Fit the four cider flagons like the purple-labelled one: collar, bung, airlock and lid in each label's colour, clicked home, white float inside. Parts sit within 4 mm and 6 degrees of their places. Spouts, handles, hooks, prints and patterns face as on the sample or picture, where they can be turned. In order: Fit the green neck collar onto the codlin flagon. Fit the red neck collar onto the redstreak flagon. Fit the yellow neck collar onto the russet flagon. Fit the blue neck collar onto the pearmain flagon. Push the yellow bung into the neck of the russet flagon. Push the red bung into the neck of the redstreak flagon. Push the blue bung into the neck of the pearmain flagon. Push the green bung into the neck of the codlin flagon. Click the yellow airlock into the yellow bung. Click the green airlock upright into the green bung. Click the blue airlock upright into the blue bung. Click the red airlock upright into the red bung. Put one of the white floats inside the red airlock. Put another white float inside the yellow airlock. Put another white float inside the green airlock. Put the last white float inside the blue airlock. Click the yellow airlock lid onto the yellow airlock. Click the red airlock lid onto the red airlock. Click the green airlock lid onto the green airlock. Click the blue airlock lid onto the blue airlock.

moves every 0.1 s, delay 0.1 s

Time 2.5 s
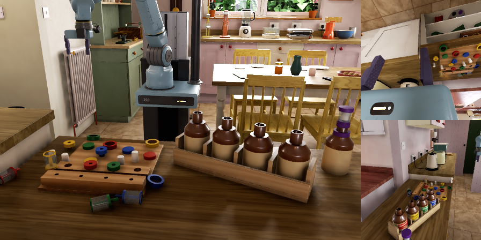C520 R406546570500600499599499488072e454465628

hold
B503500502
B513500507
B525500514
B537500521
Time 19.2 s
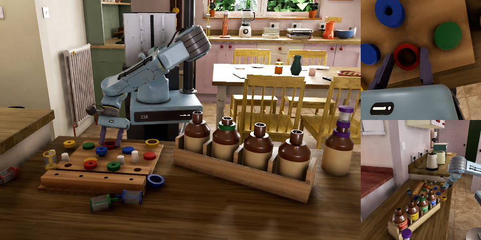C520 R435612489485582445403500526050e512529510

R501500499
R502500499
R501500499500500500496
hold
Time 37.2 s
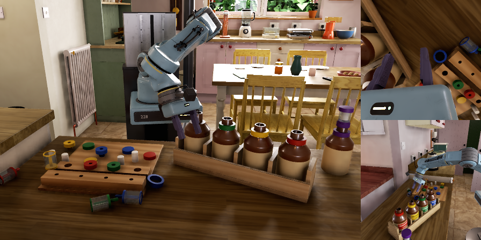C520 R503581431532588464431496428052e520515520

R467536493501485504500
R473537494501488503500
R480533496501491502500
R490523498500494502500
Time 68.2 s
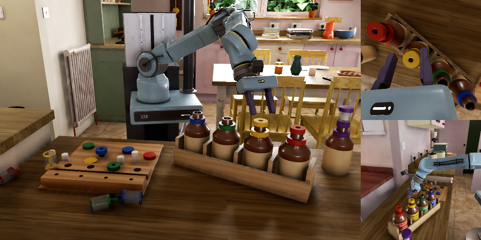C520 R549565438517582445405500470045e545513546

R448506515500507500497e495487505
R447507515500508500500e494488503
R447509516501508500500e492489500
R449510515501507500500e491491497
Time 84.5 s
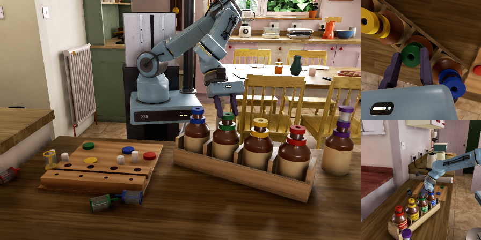C520 R533572453516581444404501473035e545505555

R501505500
hold
R501506500
R501507500
R501510500
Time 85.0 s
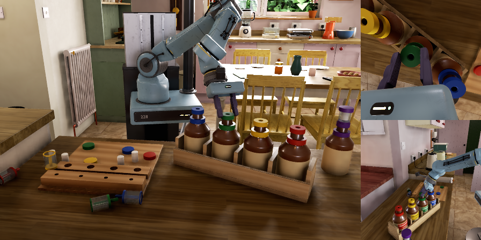C520 R533572453517581444404501473036e545505555

R501514500
R501518500
R501520500e507513496
R501521500
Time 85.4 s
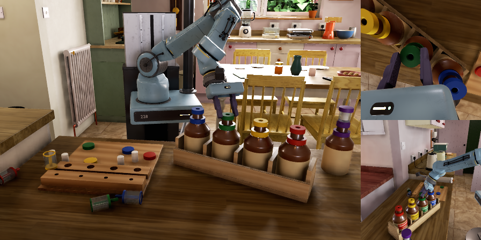C520 R533573453518580443404502473037e545505555

R502520500
hold
hold
hold
R501514500
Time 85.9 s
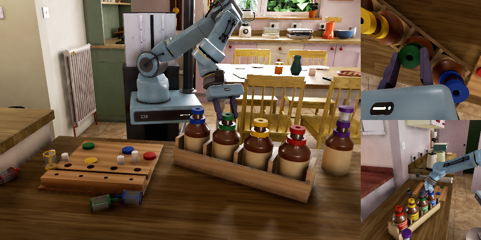C520 R533574453518580443404502473036e546506555

R501512500
R501508500
R501503500502499503510
R501501500502499503508
R501499500
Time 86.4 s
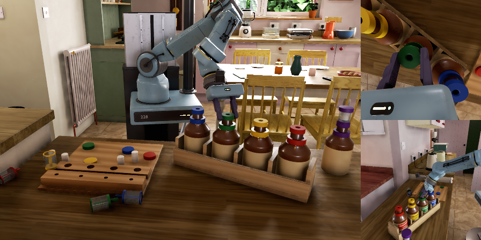C520 R533574453517581444404501473037e546506555

R500496500
R498492501
R495486504
R490483506500501500500
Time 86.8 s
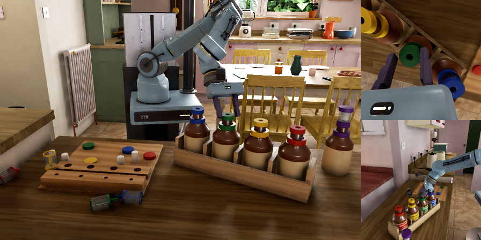C520 R532572453516582445404500472044e545505555

R478488504500503500500
R466496500500505500500
R454503497500507500500e490497486
R449508495500508499500e489501480
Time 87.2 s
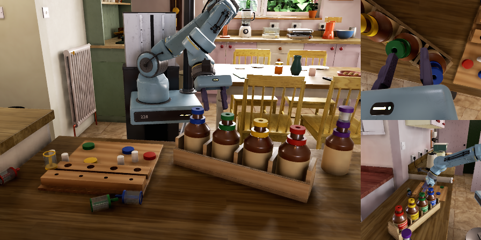C520 R521568454513582444403500478044e542500556

R447511495500508499500
R445511495500508500495
R446511495500508500500
R445511495500508500500e482506473
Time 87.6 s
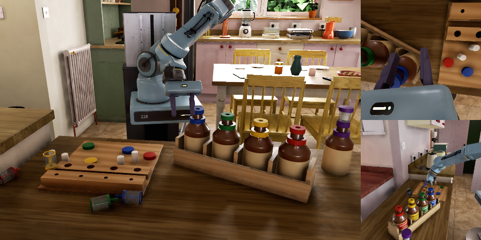C520 R497572452506582443401501490039e536500546

R445511495500508500500e482508473
R446510495500508500500e479508472
R445510494500509500500
R446511495500508500500
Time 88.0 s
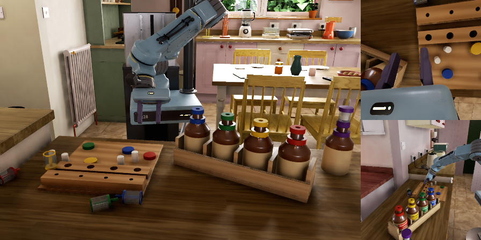C520 R476576450500582442400501501039e527503534

R447511495500508500500
R445510495500508500500e472512473
R446510495499508500500e472514474
R447511495499508500500e469512476
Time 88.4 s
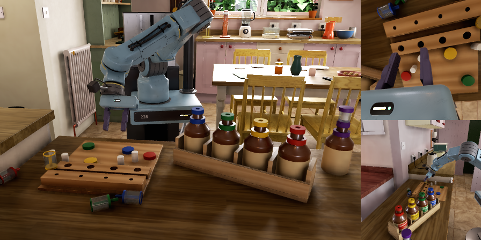C520 R449582448492582443401501515039e514507522

R446510495500508500500e466512477
R445510495500508500500e465514478
R446511496500508500500e465516479
R447511496500508500500
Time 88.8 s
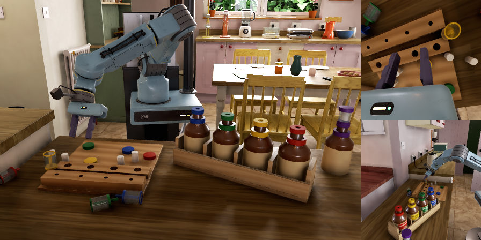C520 R425586446485581444404501527039e500513512

R453512496500507500500
R464514497499506500500
R478513498
R491510499
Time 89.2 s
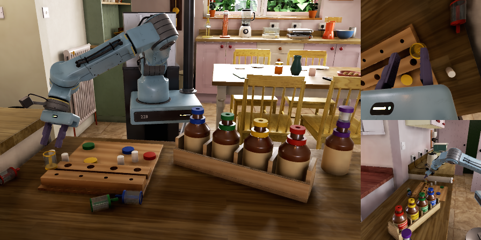C520 R407591444481581445407502535039e485520505

hold
R500501500
hold
hold
R500503500501500500500
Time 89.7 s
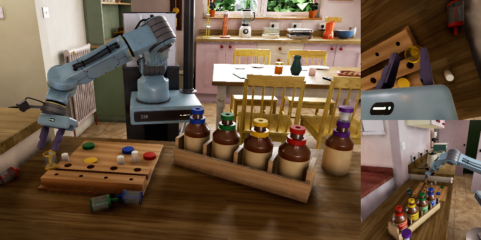C520 R405594444480581445407502536039e483521504

R501506500
R501511500501500501500
R501514500501500501500
R501515499
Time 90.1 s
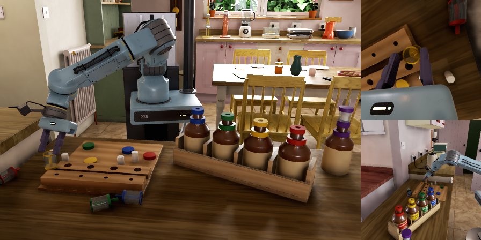C520 R405597444479582446407500536039e483523503

R500513500e501512496
R500510500e501510497
R500506500500500500487
R500502500
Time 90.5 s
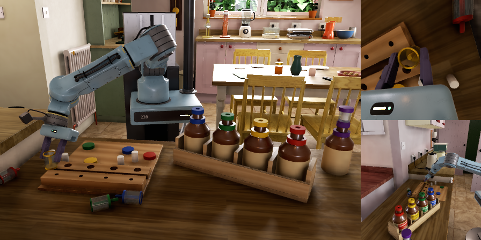C520 R405602444479582446407500536039e483528502

R501501500
R502500499
hold
hold
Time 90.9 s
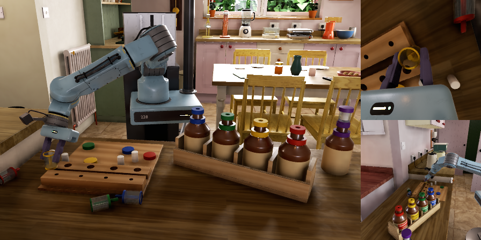C520 R406602444479582446407500536032e484528502

R500500500500500500490
hold
hold
hold
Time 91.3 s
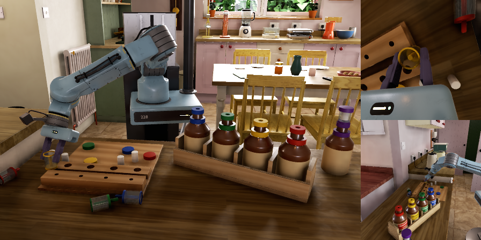C520 R406602444479582446407500536032e484528502

hold
R500496500
R500490500
R501482501
R504476501
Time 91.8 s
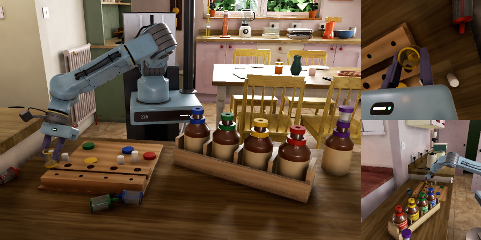C520 R406599444479582446407500536032e484527502

R515473501500499500500
R527475501500497500500
R540477501500496500500
R546480501501496500500e535484517
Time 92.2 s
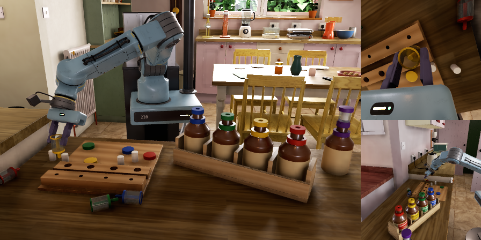C520 R415588444481582446406500533032e489518507

R549480501501495500500e537485519
R550480502500495500500e535484522
R549480502500495500500e533484524
R550481502500495500500e531486525
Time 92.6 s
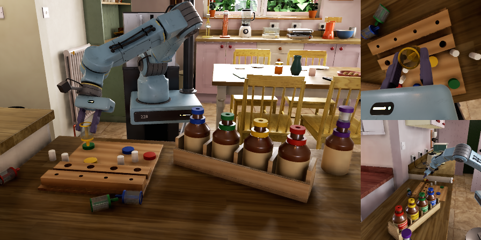C520 R436579445485582445404500526032e505511515

R549482502500494500500e529487525
R551482502500494500500e528488526
R550483501500495500500e526490526
R551483501500494500500e525491526
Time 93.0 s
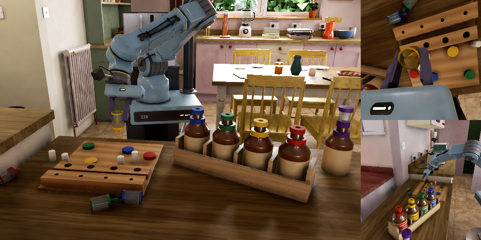C520 R458571446490582444402500518032e518505526

R552483502500493500500e524492526
R551484502500494500500e521493525
R551485502500494500500e519495525
R552486502500493500500e518497524
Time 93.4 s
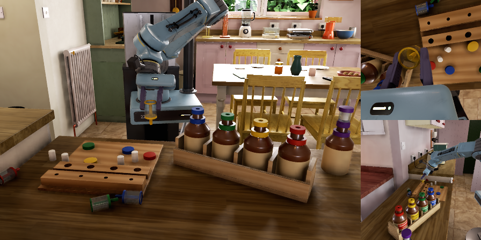C520 R478565446494582443400500510032e529501538

R552487502500493500500e517498522
R552488502500493500500e516499520
R553489502500492500500e515500519
R553490502500491500500e513501517
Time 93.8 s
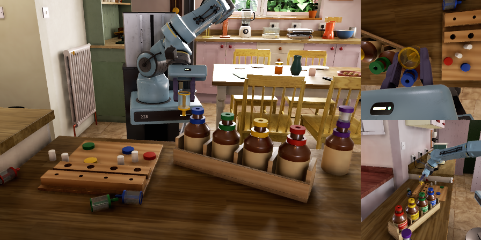C520 R501559447500582443400500499032e536500548

R552492502500491500500e511502515
R553494502500491500500e511504513
R554497502500490500500e510505511
R554499502500489500500e509506509
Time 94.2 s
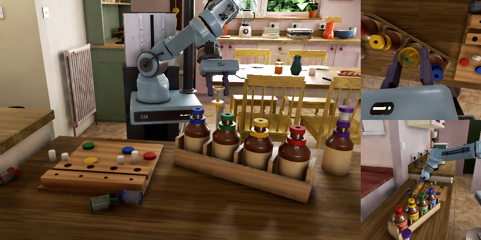C520 R525555448508582443401500486032e542501554

R552503502500489499500e509507506
R548505503500489499500
R535505502500492500500
R521503501500495500500
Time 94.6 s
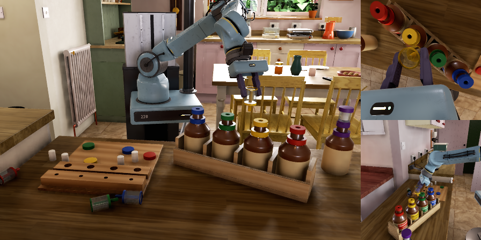C520 R550556450518582446405500468032e546504557

R510502500
hold
R500500500
hold
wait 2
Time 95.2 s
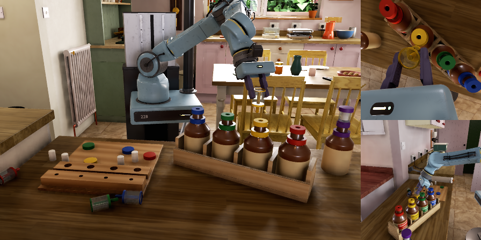C520 R554557450520582446406500465032e547505557

R500500496
R501501492
R501503486
R501503482
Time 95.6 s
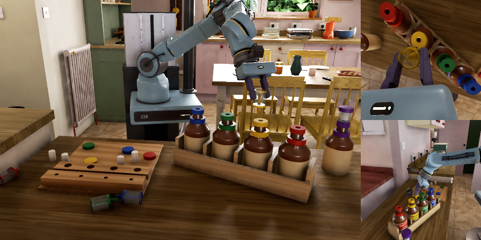C520 R554557447520582446406500466032e547506556

R501503484
R501504489
R501505494
R501507498
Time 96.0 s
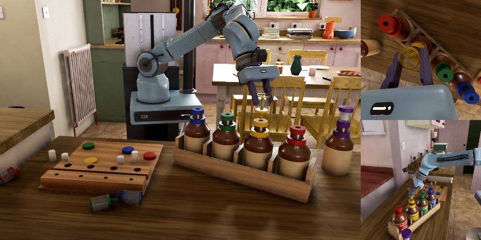C520 R554559441520582446406500465032e545510550

R500509500
R500511500
R500511500
R500510500
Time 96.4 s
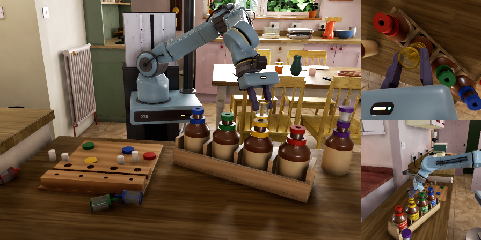C520 R554563441520582446406500465032e546511549

R500507500
R500504500
hold
hold
R501507500
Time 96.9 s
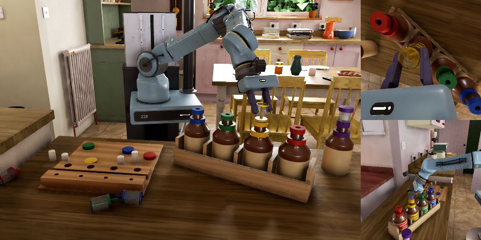C520 R554565441520582446406500465032e546512549

R501510500
R501515500
R501519500501499501500
R501522500
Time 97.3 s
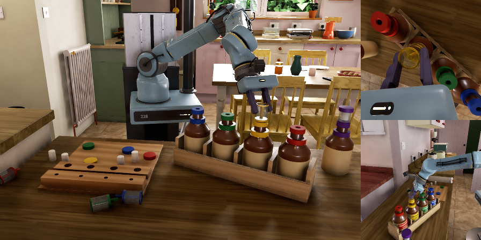C520 R554565441521581445406501466032e546512549

R501524500
R501524499
hold
hold
hold
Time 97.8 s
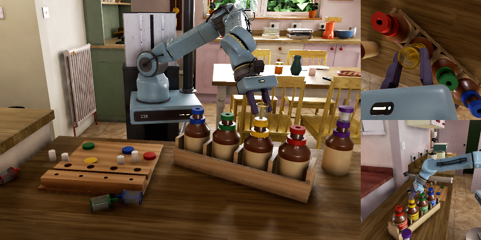C520 R554565441522580444406502465032e546512549

R501521500
R501518500
R501512500
R500506500502499503510
R500502500502500503509
R500499500
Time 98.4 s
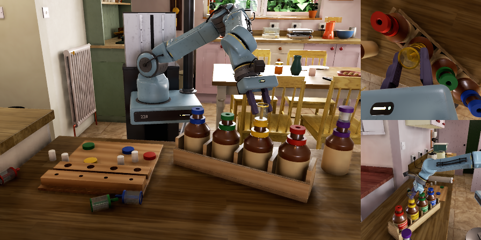C520 R554565441522581445406501465033e546512549

R500495500
R498494500
R497488503e499495504
R496482505e498492506
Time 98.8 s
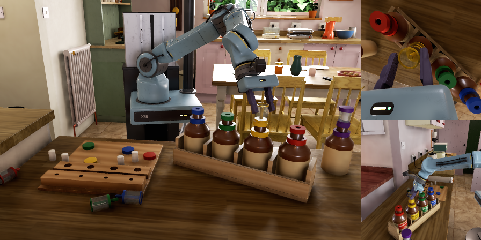C520 R554564441520582446406500465041e546512549

R494479506501503500500e497490507
R492481505503507499500e497492504
R486489502507515499500
R479498497510523499500
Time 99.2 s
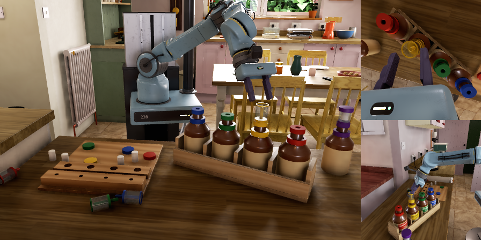C520 R551556443518583447405501470041e545508551

R471508492511527497500
R465513490511528496497
R459517488510527495500
R456520487509525495500
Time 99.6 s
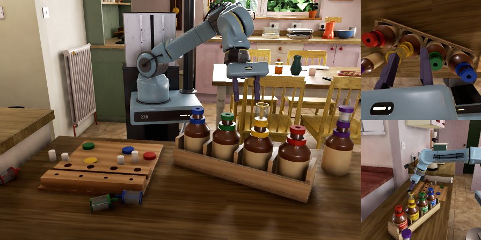C520 R542557441505590456400507502041e541511543

R455521487508522495500
R454522486507521495500
R455522485506518494500
R455522485505517494500
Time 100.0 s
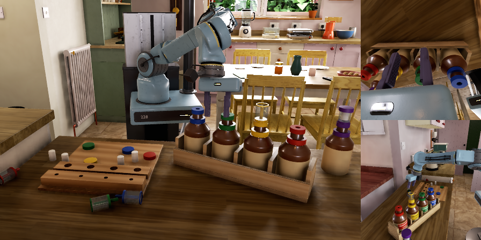C520 R522566435498595468409511539038e532515530

R454522485504516495500
R456522486503515495500
R456523485503514494500
R455523485503513495500
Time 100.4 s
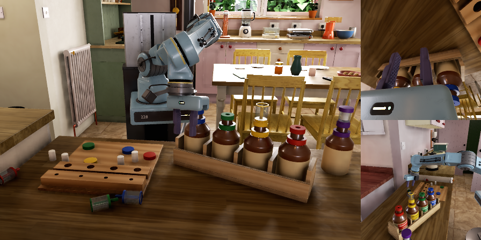C520 R500577428499597476425515564038e520520518

R456522485502513495500
R457523485502512495500
R455523485501512495500
R455524485501511495500
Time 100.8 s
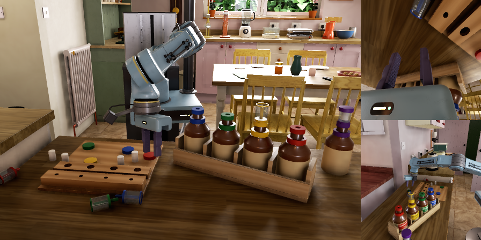C520 R480587421503598480440518578038e505527508

R457522485501511496500
R457523484501511496500
R464523487500509496500
R471523490500507497500
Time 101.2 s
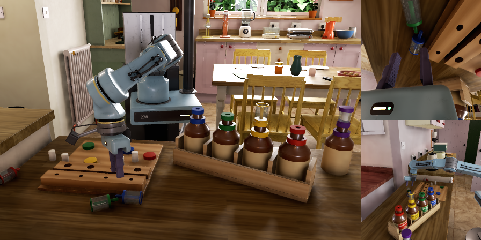C520 R461597415506598481456520588038e486536500

R484517494500504498500
R494511498
R499505499
hold
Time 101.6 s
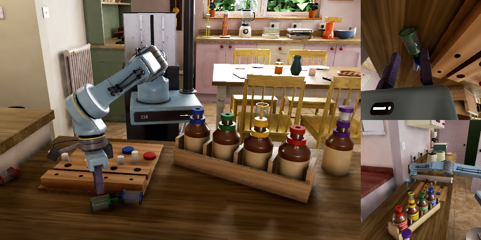C520 R453604412508598481463521590038e476544497

hold
hold
R500502500
R501506499
R502512498
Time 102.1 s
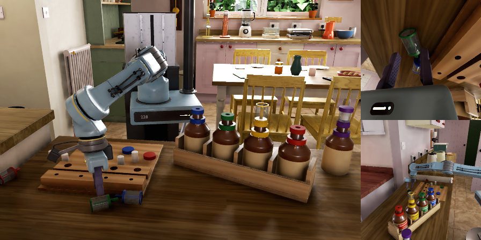C520 R453605412508598481463521590038e476544497

R502516497
R502516496
R502514496
R501511498
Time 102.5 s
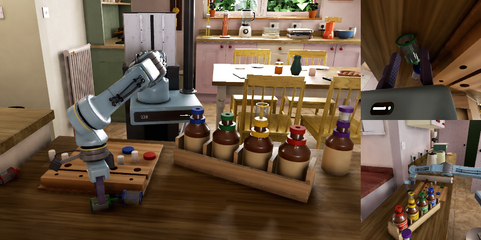C520 R453611410508598481463521590038e475549496

R500506499500500500488
R500502499
hold
R500500499
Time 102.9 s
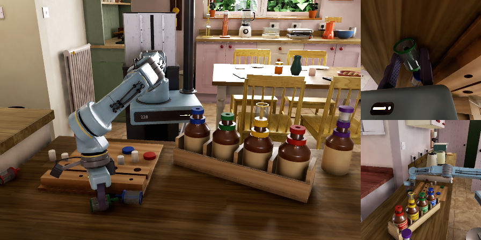C520 R454614410508598481463521590033e474552496

hold
R500500499
R501500499500500500490
hold
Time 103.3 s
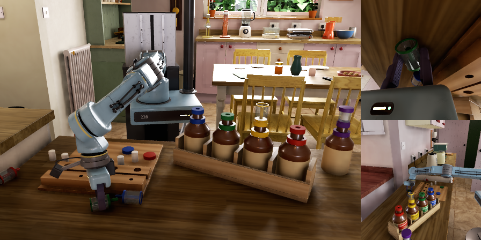C520 R454614409508598481463521590032e473552496

hold
R500496501
R499491502
R499482504
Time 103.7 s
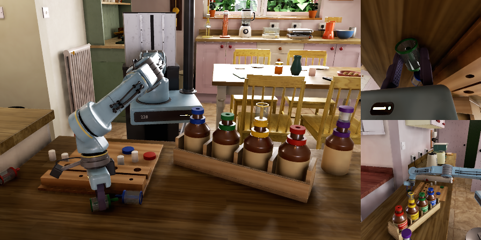C520 R454614409508598481463521590032e473552496

R500476505499500502500
R505468506497497505500
R510465508496493509500e540472511
R516461510494490514500
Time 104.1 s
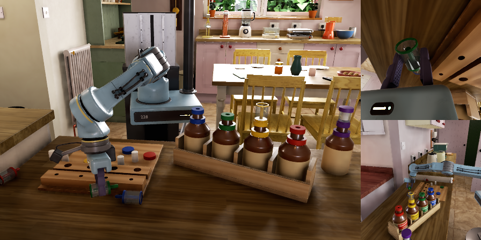C520 R454606411507598480462521590032e480543498

R522459511491488517500
R527459512489487518500
R530460513488487518500
R533464514487487518500
